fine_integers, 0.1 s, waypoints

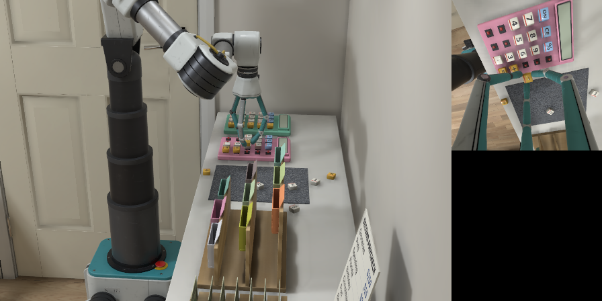R 364 -37 67, -1 0 -100, 72 -70 0, 22, tips 0 -18 199, 16 9 199, -14 9 199. Base. Camera 465 -1842 853, -8 91 -41, 100 9 0
36438,-3660,6701,28939,12219,-116,2227,0,-1778,19921,1601,861,19944,-1427,857,19923,0,0,0

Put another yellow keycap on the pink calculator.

36591,-1608,5856,28986,12078,18,726,0,-1597,19871,1271,620,19844,-1113,669,19812,-4,6,3
